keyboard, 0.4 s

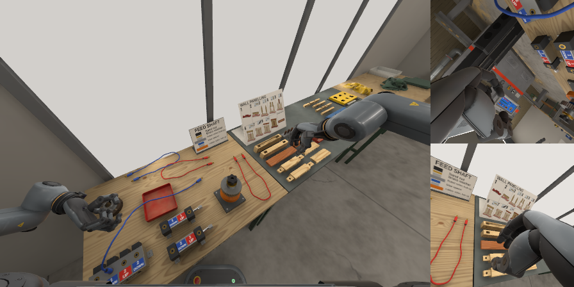R 308 397 372, 0 100 0, 0 0 100, 27, tips 17 25 124, 25 68 124, 6 69 125, -15 69 121. L -306 476 175, 94 0 35, -33 -33 89, 14, tips 17 -25 107, 26 -68 109, 6 -44 75, -13 -40 67. Base. Camera 748, 0 71 70, 100 0 0

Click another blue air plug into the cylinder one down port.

L> d123 r50 w130 i19 q2
